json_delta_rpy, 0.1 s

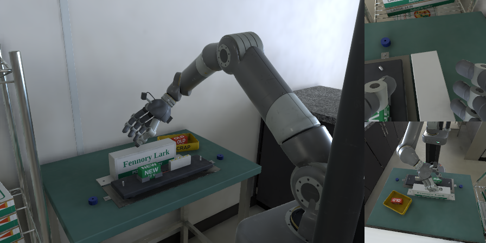R 735 195 162, 4 72 -69, 100 -7 -2, 78, tips 0 -52 176, 30 49 178, 0 49 178, -30 49 178. Camera -266 528 591, 83 -45 -33, -47 -88 1

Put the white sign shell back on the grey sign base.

{"arm": {"position": {"x": 3.8, "y": 0.4, "z": 0.1}, "rotation": {"roll": 0.4, "pitch": -0.3, "yaw": 3.1}, "grip": 0.52}}
